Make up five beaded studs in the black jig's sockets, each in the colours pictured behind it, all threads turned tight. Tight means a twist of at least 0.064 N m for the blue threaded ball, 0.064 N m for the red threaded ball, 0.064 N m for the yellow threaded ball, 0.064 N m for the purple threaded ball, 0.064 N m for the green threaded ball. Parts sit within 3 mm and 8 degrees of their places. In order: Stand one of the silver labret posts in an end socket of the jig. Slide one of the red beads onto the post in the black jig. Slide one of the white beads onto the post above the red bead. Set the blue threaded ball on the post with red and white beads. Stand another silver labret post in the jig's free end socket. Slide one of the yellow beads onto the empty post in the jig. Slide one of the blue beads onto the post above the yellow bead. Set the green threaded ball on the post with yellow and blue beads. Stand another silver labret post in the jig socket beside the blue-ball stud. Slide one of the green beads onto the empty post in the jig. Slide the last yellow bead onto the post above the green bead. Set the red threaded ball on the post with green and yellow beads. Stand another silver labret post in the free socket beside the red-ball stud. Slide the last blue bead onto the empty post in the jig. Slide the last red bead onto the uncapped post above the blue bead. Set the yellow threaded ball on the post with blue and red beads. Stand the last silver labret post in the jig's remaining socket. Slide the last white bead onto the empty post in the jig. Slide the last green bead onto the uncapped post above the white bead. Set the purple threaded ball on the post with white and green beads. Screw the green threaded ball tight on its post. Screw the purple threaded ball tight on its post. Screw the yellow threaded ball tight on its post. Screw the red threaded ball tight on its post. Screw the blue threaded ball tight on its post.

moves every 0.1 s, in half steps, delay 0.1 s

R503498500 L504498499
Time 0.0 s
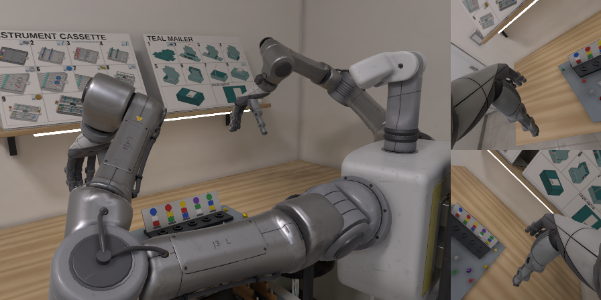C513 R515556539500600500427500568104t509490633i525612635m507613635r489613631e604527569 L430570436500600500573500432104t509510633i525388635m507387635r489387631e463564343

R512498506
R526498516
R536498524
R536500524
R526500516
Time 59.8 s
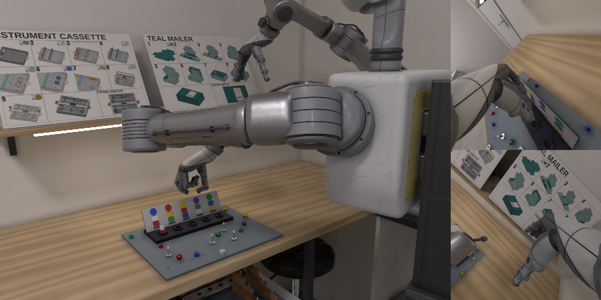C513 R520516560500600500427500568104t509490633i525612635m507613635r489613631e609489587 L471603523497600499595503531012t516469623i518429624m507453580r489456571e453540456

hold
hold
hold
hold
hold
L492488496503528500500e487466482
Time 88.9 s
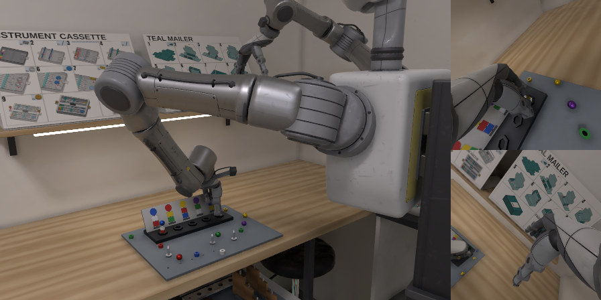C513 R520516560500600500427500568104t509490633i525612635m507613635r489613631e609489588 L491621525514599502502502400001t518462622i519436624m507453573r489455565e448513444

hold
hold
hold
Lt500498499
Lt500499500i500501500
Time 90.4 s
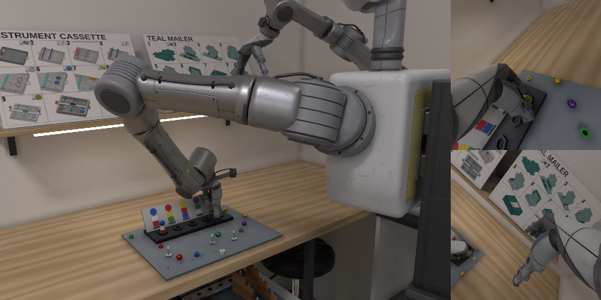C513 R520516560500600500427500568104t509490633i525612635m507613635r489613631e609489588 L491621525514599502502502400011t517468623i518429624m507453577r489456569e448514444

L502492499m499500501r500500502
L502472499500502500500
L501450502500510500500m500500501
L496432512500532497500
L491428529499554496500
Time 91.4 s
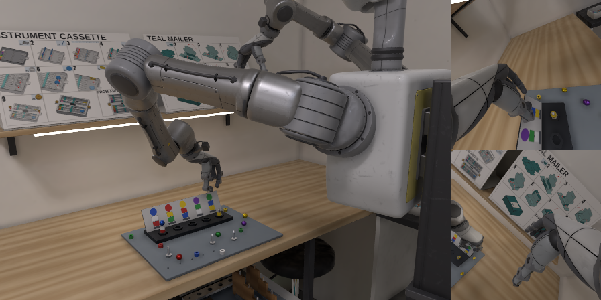C513 R520516560500600500427500568104t509490633i525612635m507613635r489613631e609489587 L486605542515598491443502418011t517468623i518429624m507453580r489456572e455511458

L492554535505536504500
L498554514499518498500
L500540503493506493500
L500520497
L500506497497500500500
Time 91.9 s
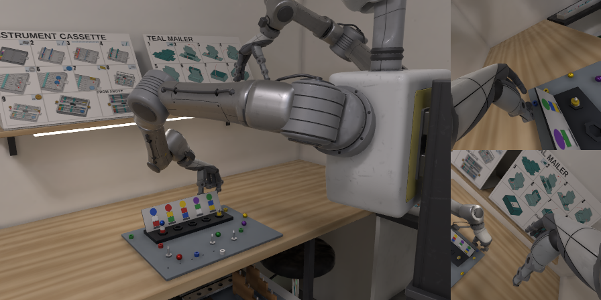C513 R520516560500600500427500568104t509490633i525612635m507613635r489613631e609489587 L484616549515598487426502433011t517468623i518429624m507453580r489456572e459523467

hold
hold
hold
hold
L499498496
L499498496
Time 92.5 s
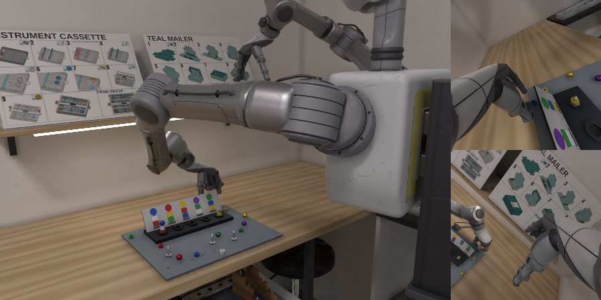C513 R520516560500600500427500568104t509490633i525612635m507613635r489613631e609489587 L484617549515598486426502433011t517468623i518429624m507453580r489456572e459524468

L499498496
hold
L500498497
hold
L502502496
L507506493
L509510491
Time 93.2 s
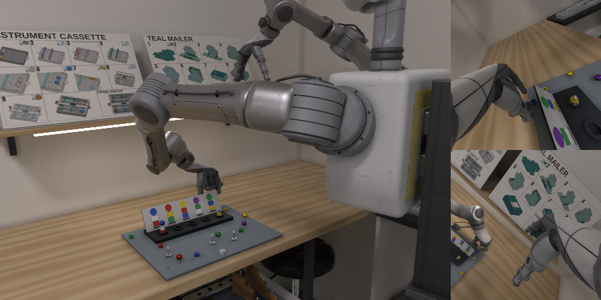C513 R520516560500600500427500568104t509490633i525612635m507613635r489613631e609489587 L484617549515598486426502433011t517468623i518429624m507453580r489456572e459525468

L506514491500498500500
L504520492
L504526495
L503528498
L502524499
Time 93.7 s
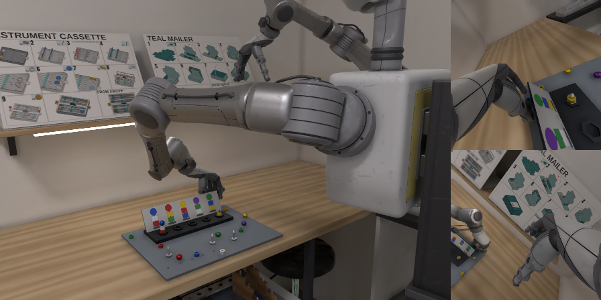C513 R520516560500600500427500568104t509490633i525612635m507613635r489613631e609489587 L485622548515598486426502433011t517468623i518429624m507453580r489456572e459528468

L500514497
L500508497
hold
L500502497i500501500
hold
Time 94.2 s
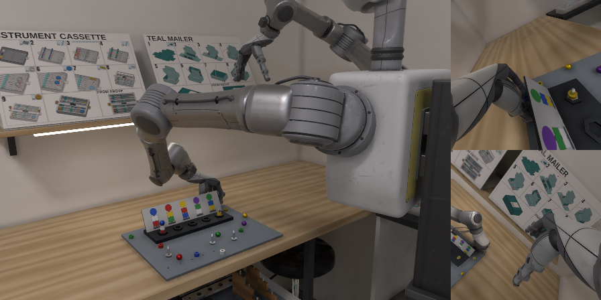C513 R520516560500600500427500568104t509490633i525612635m507613635r489613631e609489587 L485626548515598486426502432011t517469622i518430624m507453580r489456572e459531468

Lt500499500
hold
Lt500496500i500504500
Lt501495500i501506500
Lt501495500
Lt501495500i501506500
Lt501495500i500506500
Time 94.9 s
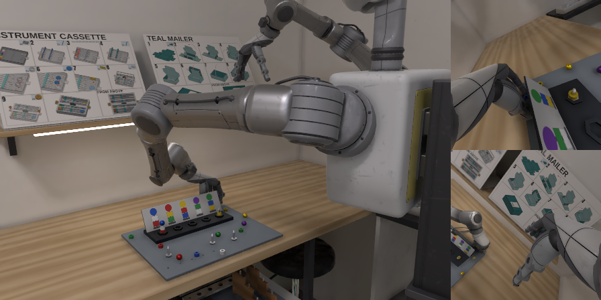C513 R520516560500600500427500568104t509490633i525612635m507613635r489613631e609489588 L486626548515598486426502432005t517464622i519433624m507453580r489456572e459531468

Lt501495500
Lt500499500i500502499
Lt500497498i501505497m500500499r500500498
Lt500496498i501506497m500500496r500500497
Lt500495498r500500497
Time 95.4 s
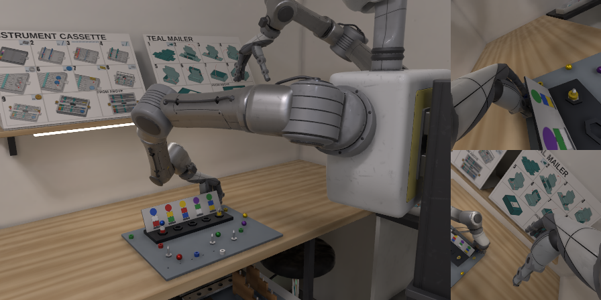C513 R520516560500600500427500568104t509490633i525612635m507613635r489613631e609489588 L486626548515598486426502432001t518461622i519435624m507453580r489456571e459531468

L498484497t500495499m500500496r500500497
L494458502t500495499m500500497r500500497
L495428503509500506500t500496499m500500497r500500497
L496408501521500517500t500498499i501503499m500500497r500500497
L505408482514488510500r500499498
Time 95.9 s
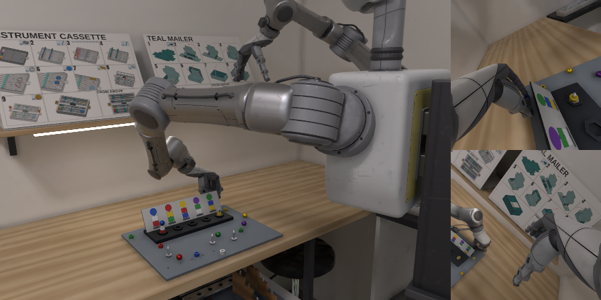C513 R520516560500600500427500568104t509490633i525612635m507613635r489613631e609489587 L484619549514598488426502432000t518461622i519436624m507453574r489456566e458525466

L513424456491468491500t500497499m500499500
L519454430483450483500t500497499r500499500
L524484412489440488500t500496499i500504499
L525514410497436495500t500496499m500500499
L523538421500436497500t500495498i500505498m500500498r500499499
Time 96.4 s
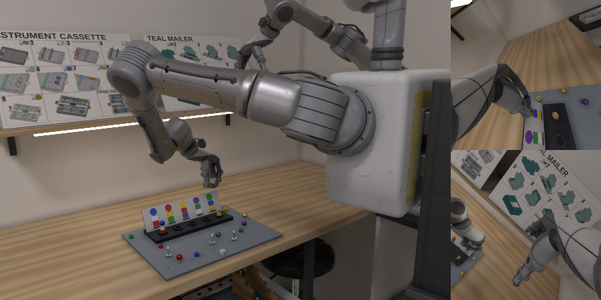C513 R520516560500600500427500568104t509490633i525612635m507613635r489613631e609489587 L488603536518598492452502412001t518461622i519436624m507452573r489455564e452506449

L517552444500446500500t500495499r500499498
L508548473500460500500t500495499m500500498
L501534492500478500500t500495499i501505498
L502514499500492500500t500495498r500500499
Lt500496499i501504499
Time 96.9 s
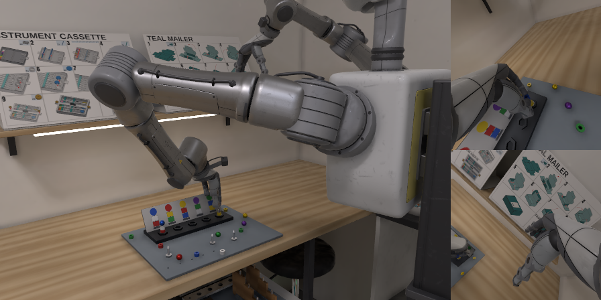C513 R520516560500600500427500568104t509490633i525612635m507613635r489613631e609489588 L491614525521598500493502400001t518461623i519436624m507452570r489454563e447511438

Lt500497499i501503499m500500501r500501501
Lt500497499m500500502r500501502
Lt499497499m500500503
Lt500497499r500500502
L501500502
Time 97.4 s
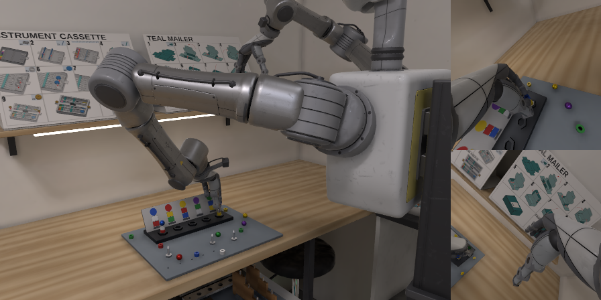C513 R520516560500600500427500568104t509490633i525612635m507613635r489613631e609489588 L491614525521598501494502400001t518461622i519436624m507452572r489455564e447511438

hold
hold
hold
L502500499
L500502500
L500506500
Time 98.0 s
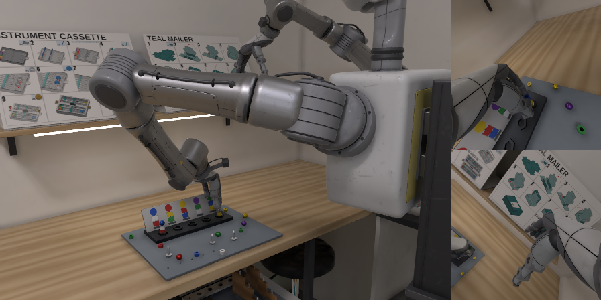C513 R520516560500600500427500568104t509490633i525612635m507613635r489613631e609489588 L491614525521598501494502400001t518461622i519436624m507452573r489455565e447511439

L502508499
L502512499
L502514499
L499514498
L499510498
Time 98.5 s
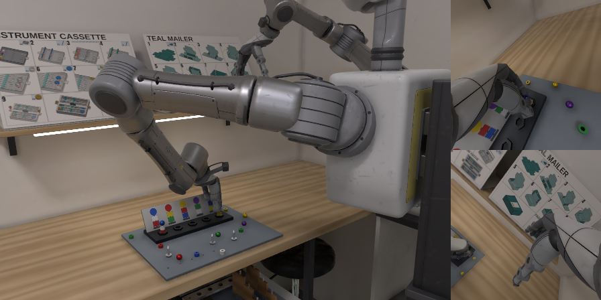C513 R520516560500600500427500568104t509490633i525612635m507613635r489613631e609489588 L491618525521598500494502400001t518461622i519436624m507452573r489455565e447514439

L502506499
L502502499
hold
hold
Lt500498499i500503499
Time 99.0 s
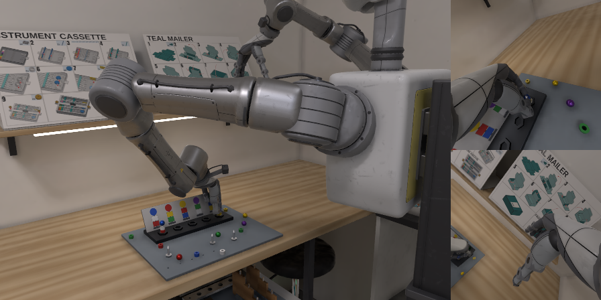C513 R520516560500600500427500568104t509490633i525612635m507613635r489613631e609489588 L491619525521598501494502400001t518461622i519436624m507452573r489455565e447516439

Lt500499500i500501500
Lt500501500i500499500
hold
Lt500501500i500499500
Lt500501500i500499500
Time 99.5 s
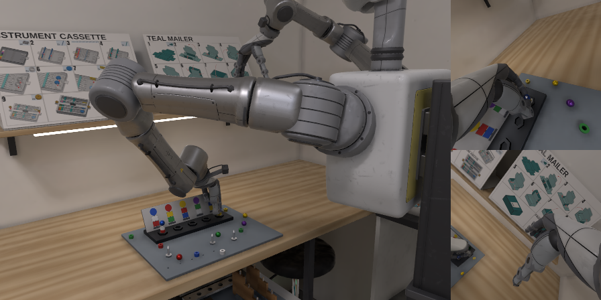C513 R520516560500600500427500568104t509490633i525612635m507613635r489613631e609489588 L491619525521598501494502400003t517462623i519435625m507452573r489455565e447516439

Lt500503500i500497500
Lt499507500i499494500m500500502r500501502
Li499495499m500501504r500501504
Li499498499m500501505r500501505
Lm499500504
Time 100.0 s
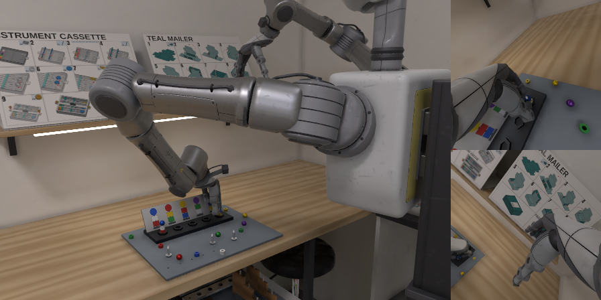C513 R520516560500600500427500568104t509490633i525612635m507613635r489613631e609489588 L491619525521598501494502400012t516469623i518429624m507453576r489456568e447516439

Lm499500503r500500502
Lr500500501
Lr500500501
L500494497501498502500r500500502
L493478490499484506500
L485462481500468510500r500500501
L469464463498452514500e511440495
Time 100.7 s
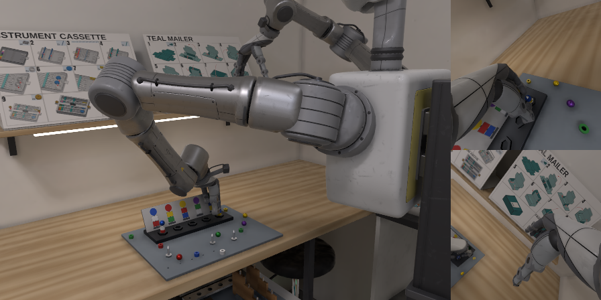C513 R520516560500600500427500568104t509490633i525612635m507613635r489613631e609489588 L490617525520598501498502400012t516470623i518429624m506453580r489456572e447513439

L454478449495438518500r500500499e504462485
L443492443494432519500e494502470
L443504443492436520500e488530472
L457518457491452516500e487542485
L477524474494470509500e492550496
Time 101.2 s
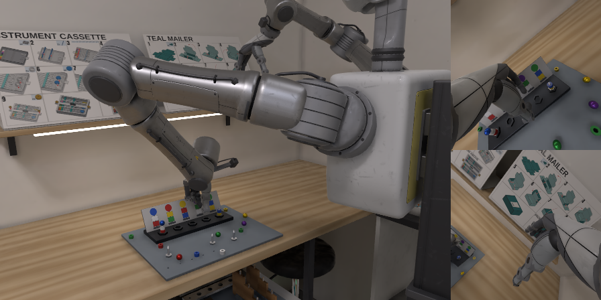C513 R520516560500600500427500568104t509490633i525612635m507613635r489613631e609489587 L477613513503600504549502413012t516470623i518429624m506453580r489456571e447508432

L492520489496486505500e496538501
Le499512506
hold
hold
hold
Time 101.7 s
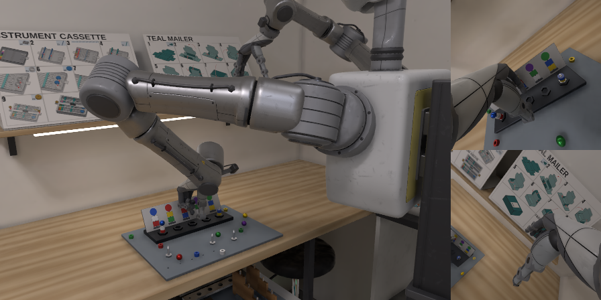C513 R520516560500600500427500568104t509490633i525612635m507613635r489613631e609489588 L474616510499600501560502420012t516470623i518429624m506453580r489456571e445515431

hold
B496500500
B483499500
B467498500
B456498501
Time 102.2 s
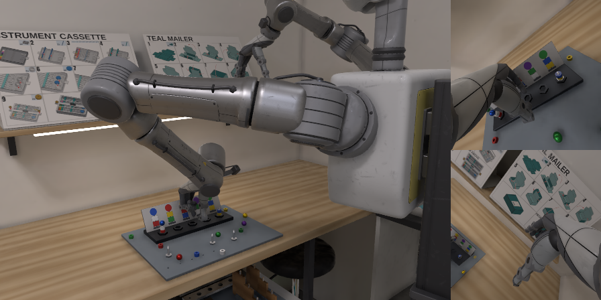C513 R521517558501600499427501568104t509490633i525612635m507613635r489613631e611489586 L476617508499600501560501420012t516470623i518429624m506453580r489456571e447515430

L511490492 B455498501
B462499500
B477499500
hold
hold
